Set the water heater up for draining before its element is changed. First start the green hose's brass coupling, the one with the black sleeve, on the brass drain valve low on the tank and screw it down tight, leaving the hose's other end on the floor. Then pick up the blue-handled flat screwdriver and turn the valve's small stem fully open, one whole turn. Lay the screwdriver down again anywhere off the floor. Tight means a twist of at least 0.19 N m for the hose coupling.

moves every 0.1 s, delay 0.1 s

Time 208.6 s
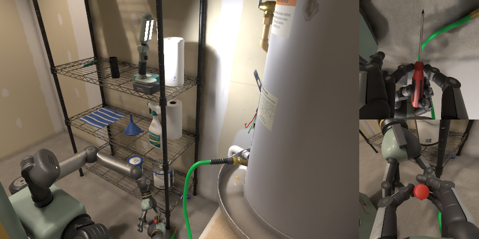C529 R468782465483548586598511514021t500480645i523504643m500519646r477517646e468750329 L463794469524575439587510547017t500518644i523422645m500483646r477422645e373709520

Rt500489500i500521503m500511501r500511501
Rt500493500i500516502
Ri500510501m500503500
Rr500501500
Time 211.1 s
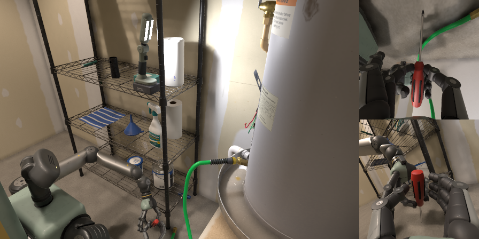C529 R468784462506474596595530502042t500470645i523529646m500529646r477529647e421776332 L463794469524575439587510547017t500518644i523422645m500483646r477422645e373709520

hold
R499500500t500501500i500499500m500499500r500498500
Rt500504500i500496500m500495500r500495500
R499500500r500495500
Rt500504500i500496500m500495500r500495500
Rt500504500i500496500m500496500r500495500
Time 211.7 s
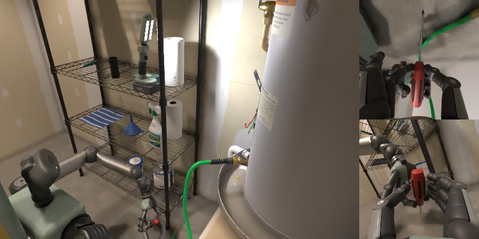C529 R468785462506474596595530502035t500472644i523525646m500525646r477525647e421776332 L463794469524575439587510547017t500518644i523422645m500483646r477422645e373709520

Rt500504500i500496500m500496500r500495500
Rt500504500i500496500m500496500r500495500
Rt500504500i500496500m500496500r500495500
Rt500504500i500496500m500496500r500495500
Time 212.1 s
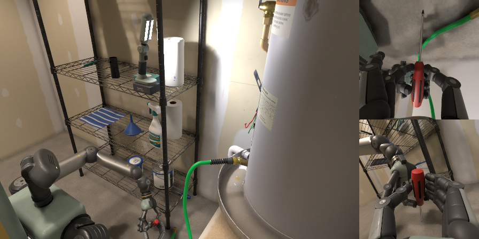C529 R468785462506474596595530502026t500477645i523521646m500520646r477519647e421776332 L463794469524575439587510547017t500518644i523422645m500483646r477422645e373709520

Rt500499500i500496500m500496500r500500499
Rt500501500i500501500m500501500r500498499
Rt500512496i500495498m500495498r500493497
Rt500524490i500490496m500489496r500487496
Rt500531485i500484494m500484494r500483494
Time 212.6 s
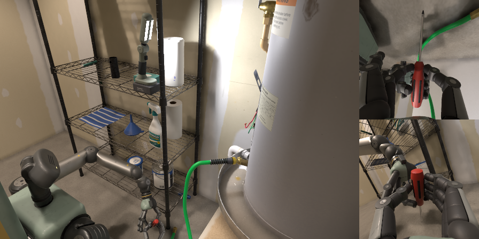C529 R468785462506474596595530502024t500477645i523520646m500519646r477518646e421776332 L463794469524575439587510547017t500518644i523422645m500483646r477422645e373709520

Rt500529486 Lt500477490m500534482
Rm500484494r500483494 Lt500492497m500513495
Lt500501500m500501500
Ri500484494 Lm500500499
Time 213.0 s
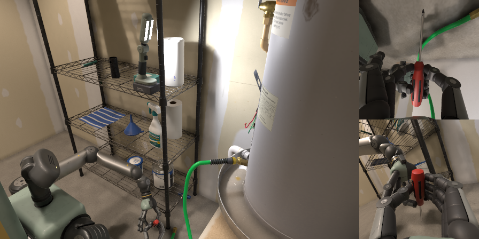C529 R468785462506474596595530502021t500480644i523519646m500518646r477517646e421776332 L463794469525576439587510548018t500518644i523422645m500483646r477422645e373709520

Lt500501500
Lt500501500m500500499
Lt500503500m500499500
Lt500507500i500492496m500494500r500492496
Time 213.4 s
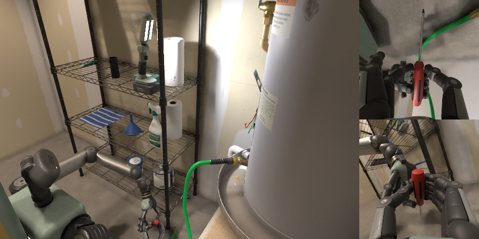C529 R468785462506474596595530502020t500480644i523519646m500518646r477517647e421776332 L463794469524575439587510548022t500521644i523422645m500480646r477422645e373709520

Lt500512500i500486492m500488500r500486492
Lt500513500i500481488m500487500r500486492
Lt500509500i500485489m500491500r500487491
Li500489492m500496500r500489492
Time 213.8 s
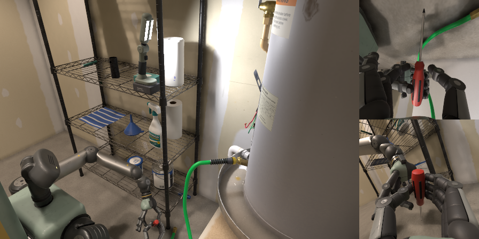C529 R468785462506474596595530502020t500481643i523519646m500518646r477517647e421776332 L463794469524575439587510547041t500530645i523410639m500471646r477411639e373709520

Li500493495r500491494
Lr500494496
Li500499499r500497497
Li500499499
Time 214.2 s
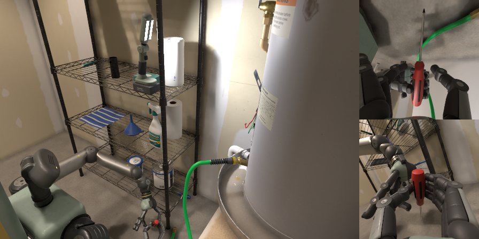C529 R468785462506474596595530502020t500481643i523519646m500518646r477517647e421776332 L463794469524575439587510547050t500535645i523398630m500467646r477399631e373709520

L499497501i500498498r500499499
L494487509r500498498
L488478516
L478477514i500497497r500496496
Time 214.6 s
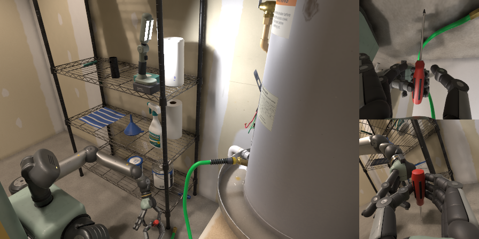C529 R468785462506474596595530502020t500481643i523519646m500518646r477517647e421776332 L462792471524575439587510547050t500535645i523399631m500467646r477400632e372708521

L470482508r500496496e472486516
L466487503r500497498e470487516
L464490500
Rt500526488i500483494r500482493 L462492499r500496497
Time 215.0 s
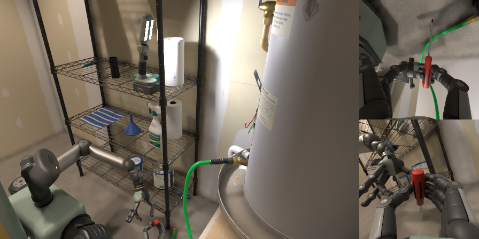C529 R468785462506474596595530502020t500481643i523519646m500518646r477517647e421776332 L451784475525575439587510548050t500535645i523399631m500467646r477400632e361701528

L465493499r500498498
L479494500
L493497500
Lr500498498
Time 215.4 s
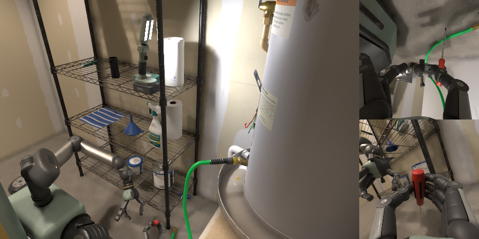C529 R468785462506474596595530502020t500481643i523519646m500518646r477517647e421776332 L438782475525575439587510548050t500535645i523399631m500467646r477399631e348699533

Lr500497497
R502500502
R517503512495498501500
R533507523489495503500
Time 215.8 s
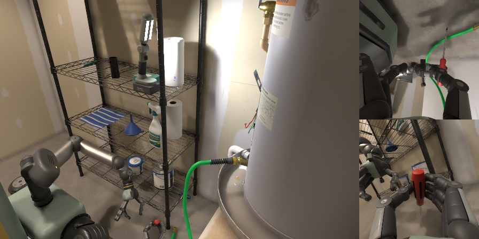C529 R469785463505475597595530503020t500481643i523519646m500518646r477517647e421776332 L437782475524575439587510548050t500535645i523399631m500467646r477400631e348699533

R541507528486496505500 Lr500496497
R541506529486499506500
R540505531486503506500 Lr500498498
R538505533486505507500
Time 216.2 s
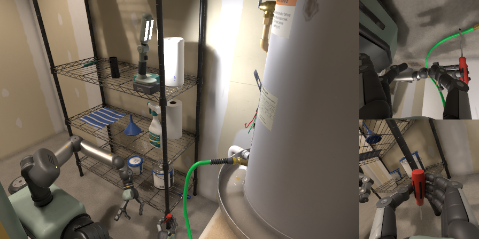C529 R487789475503494600593538500020t500481643i523519646m500518646r477517647e439779340 L437782475524575439587510547050t500535645i523399631m500467646r477397629e348699533

R535504533487506508500e531505529
R535504535488507508500e530505533
R534504536489508508500e526505538
R532504537490509508500e522505542
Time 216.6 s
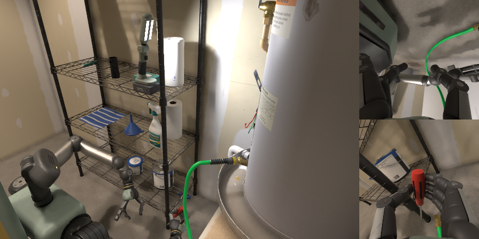C529 R503792490511513598587547484020t500481643i523519646m500518646r477517647e452781353 L437782475524575439587510547050t500535645i523399631m500467646r477397629e348699533

R531504539492509508500e519504545
R530505540493509508500e517502547
R529506542494510509500e514500550
R528506540495510508500
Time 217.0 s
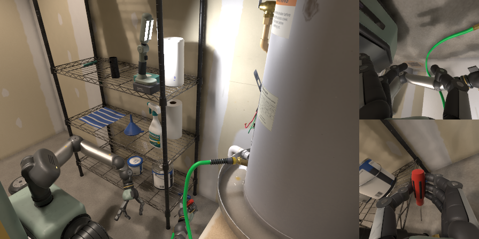C529 R517795508521527594577555467020t500481643i523519646m500518646r477517647e461783373 L437782475524575439587510547050t500535645i523399631m500467646r477397629e348699533

R527507542497510507500
R527507542499510506500e499498555
R526508541500510505500e494496557
R527509543502510505500e496490556
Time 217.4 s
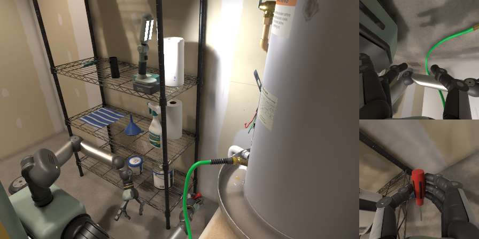C529 R530799525531532589565561455020t500481643i523519646m500518646r477517647e464782395 L437782475524575439587510547050t500535645i523399631m500467646r477397629e348699533

R526510542504511503500e499484553
R526510539505511501500e500479551
R522508533505510500500e501478546
R518507525505508499500
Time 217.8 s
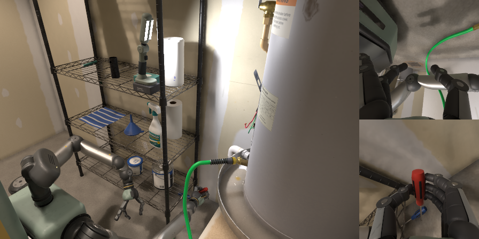C529 R542803543543529585555567450020t500481643i523519646m500518646r477517647e464775418 L437782475524575439587510547050t500535645i523399631m500467646r477397629e348699533

R516507520505507498500
R514505517505507498500
R506501509
hold
